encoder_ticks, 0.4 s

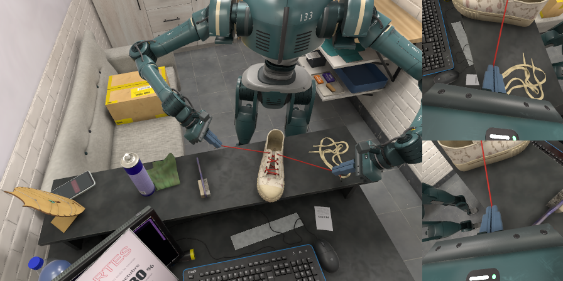R joints 47 67 -59 113 -79 58 -49, 412 -185 50, 9 64 -76, 99 -13 0, 1. L joints 54 55 -59 91 -72 75 -70, 465 206 47, -7 -64 -77, -99 10 0, 0. Torso joints 486. Base. Camera 951 -30 785, -59 -19 -79, -20 98 -9
2583,2805,1381,3335,1150,2711,1491,1,2668,2677,1376,3087,1225,2906,1252,0,486,0,0,2048

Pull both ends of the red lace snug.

2574,2823,1388,3330,1169,2714,1466,0,2667,2686,1381,3073,1233,2917,1234,0,486,0,0,2048
